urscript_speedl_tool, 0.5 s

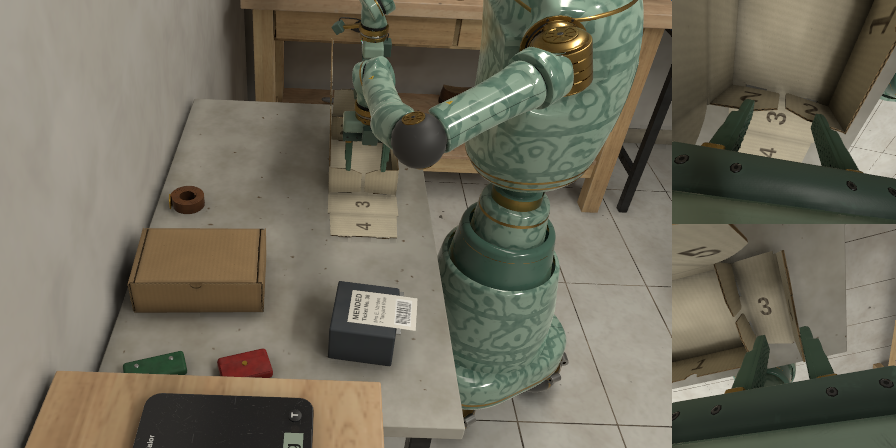R 116 775 1519, 0 100 6, 0 -6 100, 36. L 103 831 1239, -1 100 0, 100 1 0, 65. Base. Camera 911, 3 63 78, 100 -5 0

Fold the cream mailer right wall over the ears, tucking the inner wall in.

speedl(in_tool([0.000, 0.124, 0.091, 0.95, -0.01, 0.00]), a=5) # right
rq_move(255) # right
speedl(in_tool([0.000, 0.000, 0.000, 0.00, 0.00, 0.00]), a=5) # left
rq_move(100) # left
set_base([0.000, 0.000, 0.000])
